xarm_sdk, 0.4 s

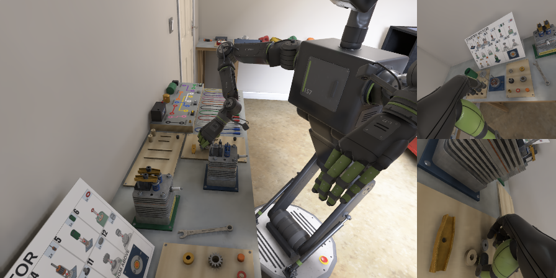R 400 -268 3, 21 -31 -93, 88 48 3, 18, tips 17 24 106, 17 70 108, 6 44 75, -10 40 66, -21 39 60. L 405 344 339, 0 0 -100, -100 0 0, 96, tips 15 12 123, 21 -106 124, 4 -106 125, -13 -107 122, -28 -104 102. Base. Camera 780 530 652, -36 -74 -56, -90 43 2
right.set_servo_cartesian([400.3, -267.7, 3.2, 178.1, 21.9, 118.1])
right.set_gripper_position(155)
right.move_thumb(16.7, 24.1, 106.3)
right.move_index(17.2, 69.7, 107.8)
right.move_middle(6.3, 43.6, 74.5)
right.move_ring(-9.8, 40.2, 66.1)
right.move_little(-21.5, 38.8, 59.9)
left.set_servo_cartesian([404.7, 343.7, 339.3, 179.9, -0.1, -90.0])
left.set_gripper_position(850)
left.move_thumb(15.0, 12.0, 123.1)
left.move_index(21.1, -105.7, 124.2)
left.move_middle(4.0, -106.2, 125.3)
left.move_ring(-12.6, -106.9, 121.5)
left.move_little(-28.2, -104.4, 102.2)
base.move(0.0, 0.0, 0.0)

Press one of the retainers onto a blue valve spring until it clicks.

right.set_servo_cartesian([400.3, -267.7, 3.2, 178.1, 21.9, 118.2])
right.set_gripper_position(73)
right.move_thumb(17.7, 29.0, 106.3)
right.move_index(17.9, 60.6, 107.8)
right.move_middle(6.3, 43.0, 74.1)
right.move_ring(-9.9, 40.2, 65.4)
right.move_little(-21.3, 38.8, 59.7)
left.set_servo_cartesian([405.0, 343.7, 339.1, 179.8, -0.1, -90.0])
